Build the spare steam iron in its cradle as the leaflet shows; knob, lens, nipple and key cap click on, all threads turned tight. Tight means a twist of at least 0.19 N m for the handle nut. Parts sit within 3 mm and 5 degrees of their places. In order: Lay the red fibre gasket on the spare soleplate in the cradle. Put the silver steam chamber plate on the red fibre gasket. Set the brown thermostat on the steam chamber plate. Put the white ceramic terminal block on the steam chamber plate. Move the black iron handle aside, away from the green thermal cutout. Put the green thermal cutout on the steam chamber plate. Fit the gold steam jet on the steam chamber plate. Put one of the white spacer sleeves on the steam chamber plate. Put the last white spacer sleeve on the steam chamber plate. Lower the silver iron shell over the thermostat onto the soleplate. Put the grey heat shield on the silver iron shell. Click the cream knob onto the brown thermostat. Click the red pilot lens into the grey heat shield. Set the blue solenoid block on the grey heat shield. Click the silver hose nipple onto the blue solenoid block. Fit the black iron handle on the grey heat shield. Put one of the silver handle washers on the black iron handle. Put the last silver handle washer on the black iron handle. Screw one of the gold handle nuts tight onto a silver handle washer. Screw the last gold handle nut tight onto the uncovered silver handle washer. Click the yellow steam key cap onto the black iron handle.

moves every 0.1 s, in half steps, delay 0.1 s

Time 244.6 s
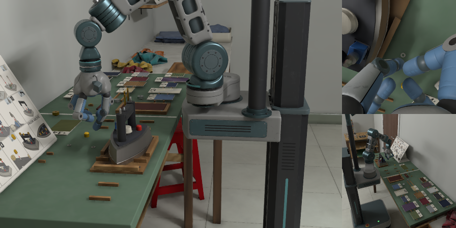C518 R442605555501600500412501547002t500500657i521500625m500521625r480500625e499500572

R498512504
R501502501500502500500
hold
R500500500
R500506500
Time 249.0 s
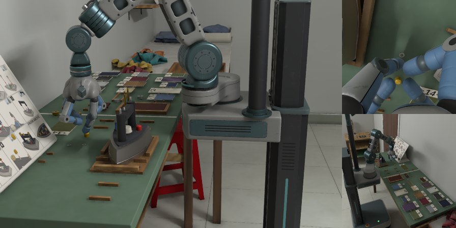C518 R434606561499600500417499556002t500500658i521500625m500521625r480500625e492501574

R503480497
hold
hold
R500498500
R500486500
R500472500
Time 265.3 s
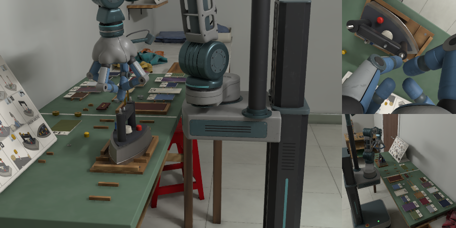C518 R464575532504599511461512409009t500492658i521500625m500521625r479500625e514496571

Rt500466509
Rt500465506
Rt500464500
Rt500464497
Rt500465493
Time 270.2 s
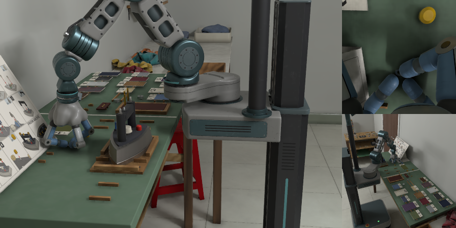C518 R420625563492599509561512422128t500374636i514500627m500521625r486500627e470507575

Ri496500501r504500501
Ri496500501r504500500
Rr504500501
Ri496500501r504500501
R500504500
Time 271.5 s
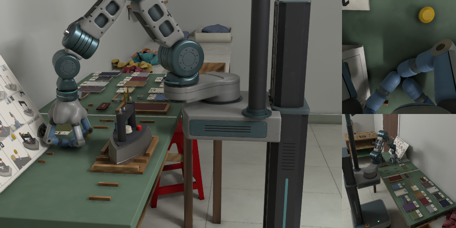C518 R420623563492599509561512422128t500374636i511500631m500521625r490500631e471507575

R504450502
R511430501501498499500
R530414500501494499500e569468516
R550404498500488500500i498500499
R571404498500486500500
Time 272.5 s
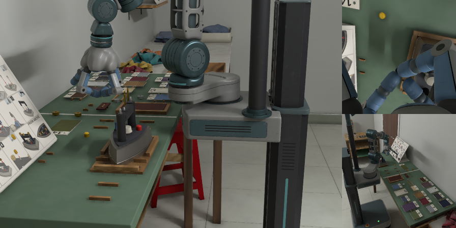C518 R448585562489599508573513433128t500374636i510500631m500521625r489500631e511496589

R590478492503490497500
R570486494501492499500
R544496495
R524504497500498497500
R510506499
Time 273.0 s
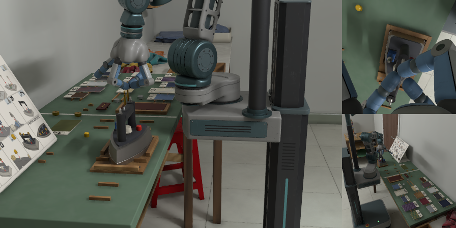C518 R467581560489599507578513438128t500374636i510500631m500521625r489500631e529499597

hold
hold
R499506501
R499514501
R499518501
R499516501
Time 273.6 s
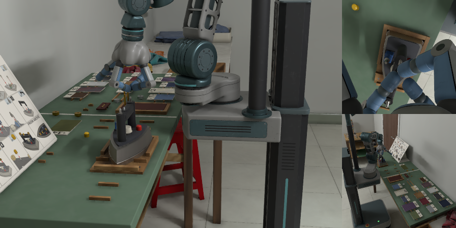C518 R468583560490599507578512438128t500374636i510500631m500521625r489500631e528499597

R499514501
R499510501
R500506503
R500504500
R501502499
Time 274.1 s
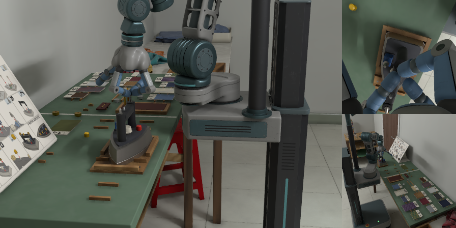C518 R467586560490599508578512438128t500374636i510500631m500521625r489500631e528499596

R503502497
hold
R501500499
R500500500
hold
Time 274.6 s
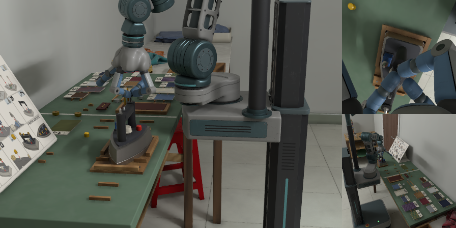C518 R468587560490599507578512438128t500374636i510500631m500521625r489500631e528499596

R499502501
R497502503
R499502501
hold
R503502500
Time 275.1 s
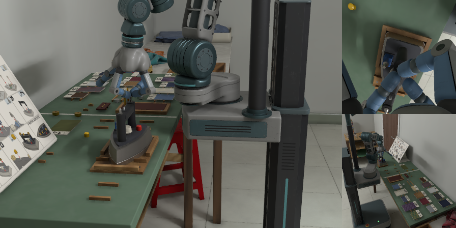C518 R467587560490599507578512438128t500374636i510500631m500521625r489500631e528499596

hold
hold
R500502500
hold
hold
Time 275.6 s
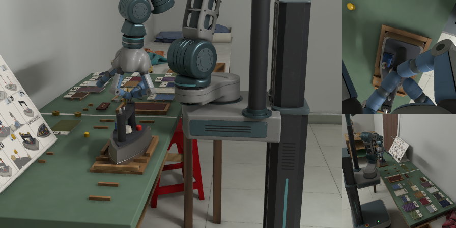C518 R468588560490599507578512438128t500374636i510500631m500521625r489500631e528499596

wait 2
Ri503500502r497500502
Ri502500500r498500500
Ri503500503r497500503
Ri503500502r497500502
Ri503500502r497500502
Ri503500502r497500502
Ri503500502r497500502
Ri503500502r497500502
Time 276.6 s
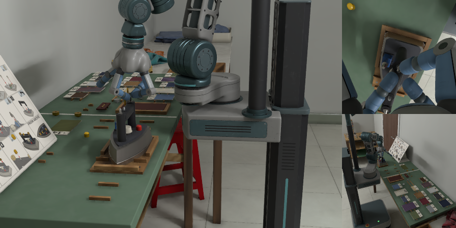C518 R468588560490599507578512438128t500374636i516500635m500521625r483500635e528499596

Ri503500502r497500502
Ri503500502r497500502
Ri503500502r497500502
Ri503500502r497500502
R500498500i512500507r488500507
R500488500r488500507
R500478500i510500506r490500506
Ri507500505r493500505
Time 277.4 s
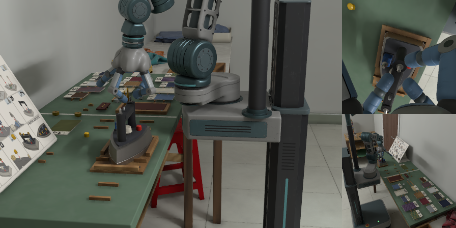C518 R468587560490599507578512438128t500374636i527500642m500521625r473500642e528499596

R500498500i505500504r494500504
R500504500i505500504r494500504
Ri505500504r495500504
Ri505500504r495500504
Ri505500504r495500504
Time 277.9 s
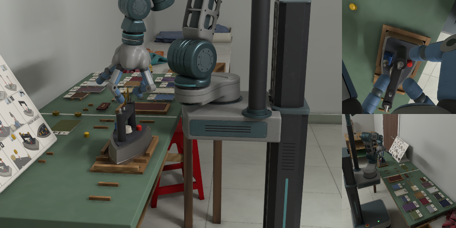C518 R468585560490599507578512438128t500374636i536500648m500521625r463500649e528499597

Ri505500503m500500501r495500503
Rt500505504i510500505m500507511r490500505
Rt500515512i525500509m500528529r475500508
Rt500521516i538500508m500555533r463500507
Rt500525516i538500503m500564521r463500502
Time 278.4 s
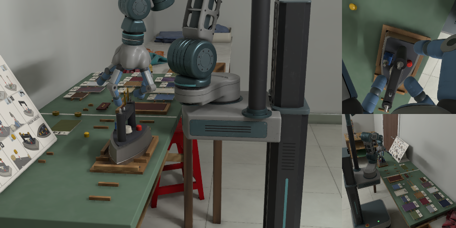C518 R468585560490599507578512438129t500380641i549500656m500528637r450500656e528499597

Rt500519511i532500498r469500498
Rr482500497
Rm500510498
Ri503500499r497500499
R499498501t500507500i495500499m500495499r505500499
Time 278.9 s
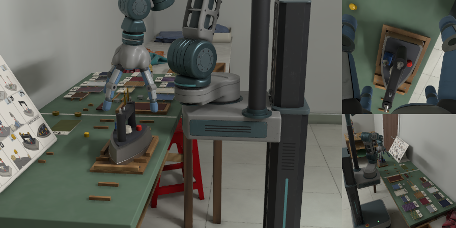C518 R468585560490599507578512438160t500406658i593500658m500592658r408500658e528499597

R497484503t500512500i488500500m500488500r511500500
R492466510500504500500t500511500r511500500
R479452530499510499500t500511500i490500500m500489500r511500500
R462446550499516499500t500511499i490500499m500489499r510500499
R445452574499522496500t500511499i490500499m500489499r510500499e486498496
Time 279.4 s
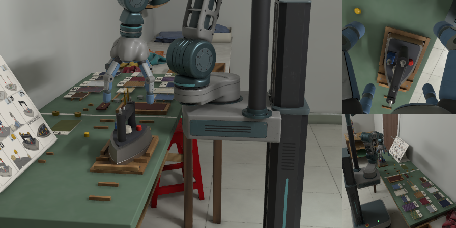C518 R466579563491599507576512436142t500420658i581500658m500581658r419500658e529499598

R435464586497528494500t500511500i490500500m500489500r511500500e474494492
R428482594497530497500t500513500i489500500m500488500r512500500e462492494
R427500598497528497500t500513500i488500500m500487500r512500500e452490497
R428520597497526497500t500512500i489500500m500488500r512500500
R428536594497526500500t500512500i489500500m500488500r512500500
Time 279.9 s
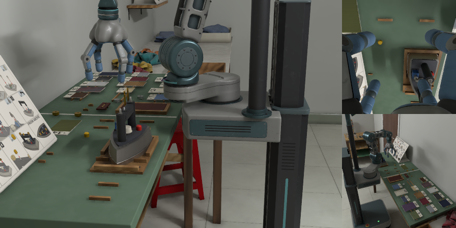C518 R449571585496600506559507420105t500439657i565500658m500563657r436500658e521498598

R430550590497526500500t500512500i488500500m500488500r512500500
R433558587497524500500t500512500i488500500m500488500r512500500
R435564586497522500500t500512500i488500500m500488500r512500500
R436568584497522500500t500512500i488500500m500488500r512500500
R436570582496522501500t500512500i487500500m500488500r512500500
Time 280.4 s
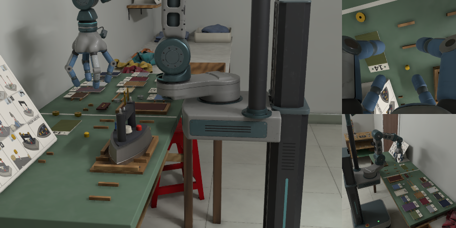C518 R431585609500600503539503408069t500458657i549500658m500546658r453500658e499496602

R439568579497520503500t500511500i487500500m500488500r512500500
R447562569499518501500t500505500i487500500m500488500r513500500
R457552557499516501500t500504500i494500500m500495500r506500500
R468540539500512503500i494500500m500495500r506500500
R479526524500506503500t500504499i495500498m500496498r504500498
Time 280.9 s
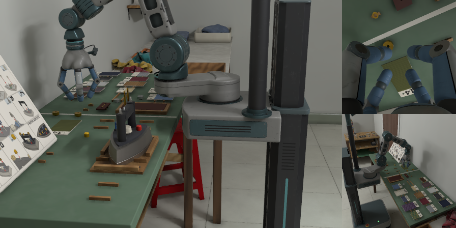C518 R416601629501600500522500403039t500471658i531500658m500529658r470500658e475499614

R490512509500502503500t500508497i487500495m500488495r512500495
R497504503t500499500i498500500m500499500r501500500
Rt500497501
hold
R499502499m500503501
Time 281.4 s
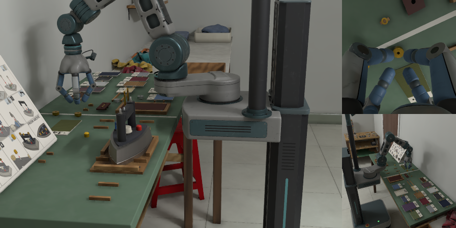C518 R413605632500600500519500402031t500474657i524500657m500524656r476500656e472501617

R499512499
R497524500500502500500
R497536500
R500542500
R500536500
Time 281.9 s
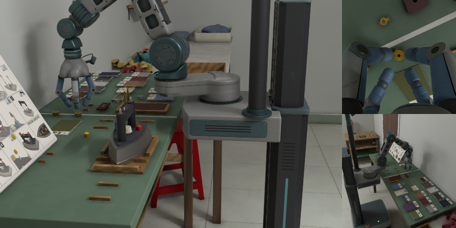C518 R413611632500600500519500402035t500473657i526500658m500527657r474500657e468502618

R500528500
R500520500
R500516500
R500508500
hold
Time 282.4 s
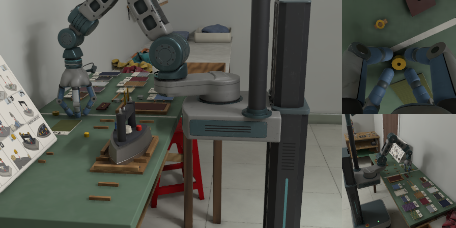C518 R413617632500600500519500402035t500473657i526500658m500527657r474500657e465504618

hold
hold
Rt500505500i495500500m500496500r505500500
hold
Rt500505500i495500500m500496500r505500500
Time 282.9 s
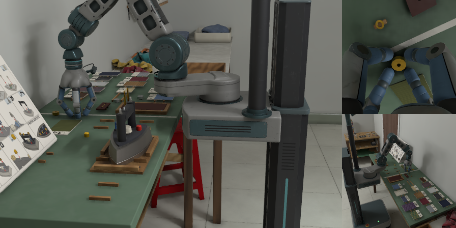C518 R413617632500600500519500402031t500475657i524500658m500525657r476500657e465504618

Rt500505500i495500500m500495500r505500500
Rt500505500i495500500r505500500
Rt500503500i497500500m500495500r502500500
Ri497500499m500499499r502500499
Rt500505497i491500495m500492496r509500495
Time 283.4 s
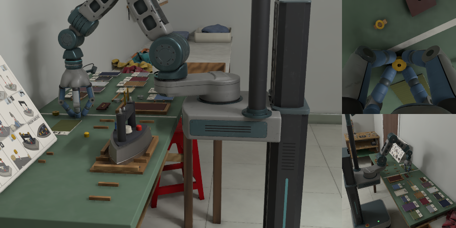C518 R413617632500600500519500402021t500480658i520500658m500521658r480500658e465504618

Rt500510495i484500492m500486493r516500492
Rt500512494i481500490m500482491r519500490
R500498500
R500488500
R500474500
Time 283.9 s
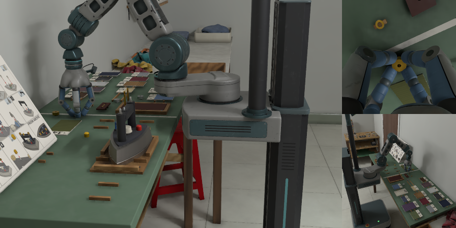C518 R413617632500600500519500402018t500482657i519500657m500519657r481500657e465504618

R501460499500498500500
R506450492500496500500
R513446472500486500500e538482471
R524446449500474500500
R537450424501462499500
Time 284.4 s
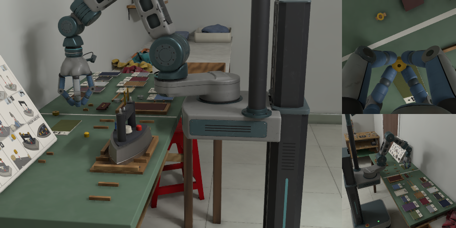C518 R415605628499600500526500403018t500482657i519500657m500519657r481500657e472500615

R544454409501454499500
R548458401499446499500
R549462396499442499500
R549464396499438499500
R549462396499434499500
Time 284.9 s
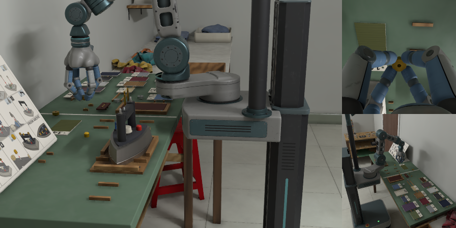C518 R427594603499600500567501425018t500482657i519500657m500519657r481500657e490496604

R551460398500430497500
R549460399500428497500
R549462399499428499500e542502484
R551464398499428499500
R554464398500432500500
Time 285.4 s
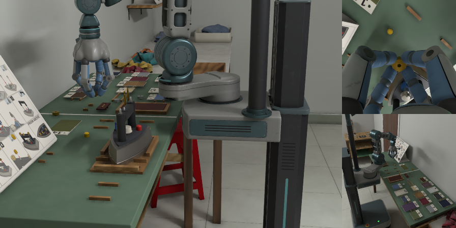C518 R440583576500600500598500481018t500482657i519500657m500519657r481500657e504496599

R554468398500436500500
R554472398499442499500
R555476397499446499500
R552478399499450499500
R550482406499454499500
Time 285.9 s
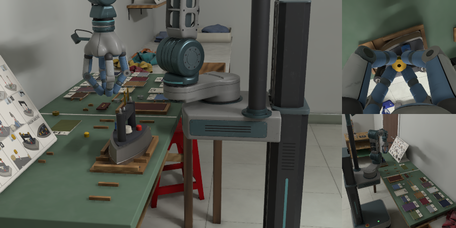C518 R455576548500600501593500536018t500482657i519500657m500519657r481500657e509496595

R541490423499464499500
R531498442499474499500e500500470
R519506464499484499500
R510512481499492501500
R503510495
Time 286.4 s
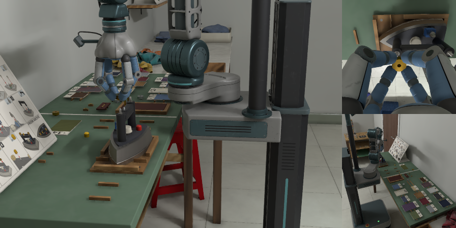C518 R463575532500600500581500559018t500482657i519500657m500519657r481500657e508496587

hold
R500498500499500499500
hold
hold
R500500500
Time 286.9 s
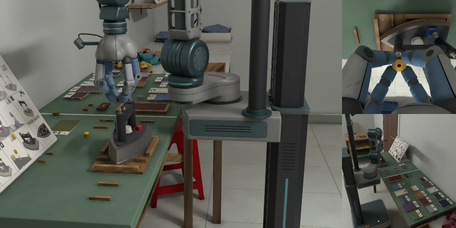C518 R464575532500600500580500560018t500482657i519500657m500519657r481500657e508496587

R499504499
R497508500
R497510500
R500510500
R500508500
R500508500
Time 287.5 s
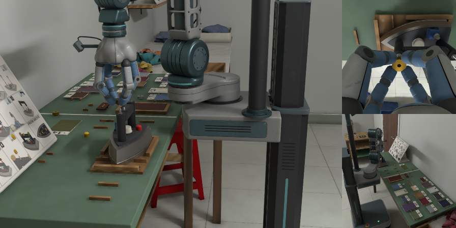C518 R463577531500600500580500560018t500482657i519500657m500519657r481500657e507496586

R500508500
R501508501
R501506501
R503504500
R503504500
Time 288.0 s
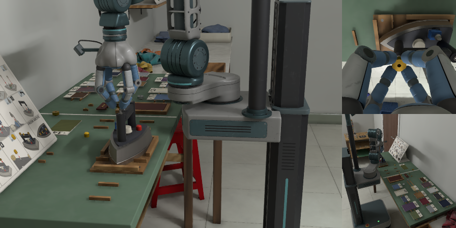C518 R463580531500600500580500560018t500482657i519500657m500519657r481500657e507496586

R503504500
R500506500
R500508500
R500510500
R500510500
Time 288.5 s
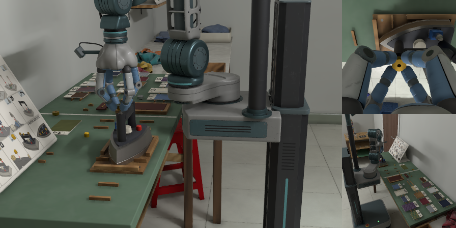C518 R464581531500600500580500560018t500482657i519500657m500519657r481500657e506496586

hold
hold
R500500500
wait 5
R500500500500528500500
R500500500500560500500
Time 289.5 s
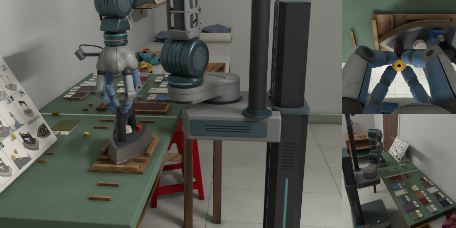C518 R464582531500600500580500560018t500482657i518500657m500519657r481500657e506496586

R501500501500588500500
R500500503500604500500
R501500501500610500500
R501500501500612500500e521500478
R501500501501612499500
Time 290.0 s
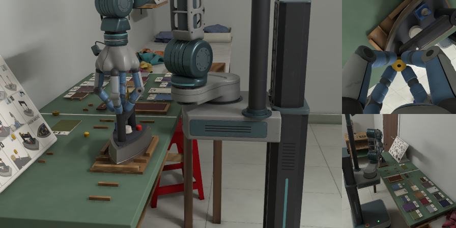C518 R464582531500600499599500485018t500482657i518500657m500519657r481500657e509496583

R501500501501614499500
R501500501500612500500
R501500501501612501500
R501500501500612500500
R501500501500614500500e518502481
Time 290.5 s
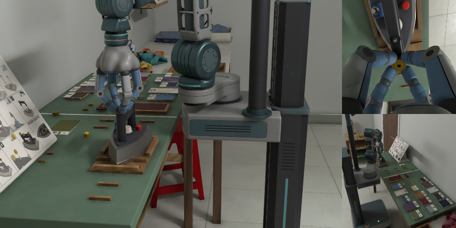C518 R464582531500600500537500407018t500482657i518500657m500519657r481500657e514495579

R501500501500614500500
R503500500500612500500
R501500501500612500500
R503500500500612500500
R501500499500612500500
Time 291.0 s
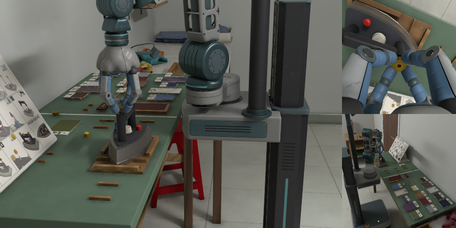C518 R464582531500600500438500422018t500482657i518500657m500519657r481500657e518496575

R500500500500612500500
R500500500500614500500
R501500499500614500500
R500500500500612500500e511502485
R500500500500612500500
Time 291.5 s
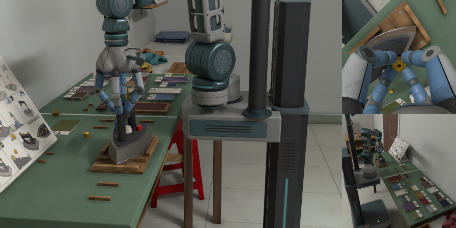C518 R464583531500600500401500515018t500482657i518500657m500519657r481500657e520496572

R500500500499612501500
R500500500499612501500
R500500500500614500500
R500500500500614500500
R500500500500612500500
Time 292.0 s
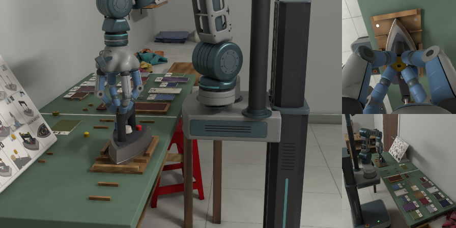C518 R464583531500600500462500593018t500482657i518500657m500519657r481500657e521497569

R500500500500606500500
R500500500500580500500
R500500500500548500500
R500500500500522500500
hold
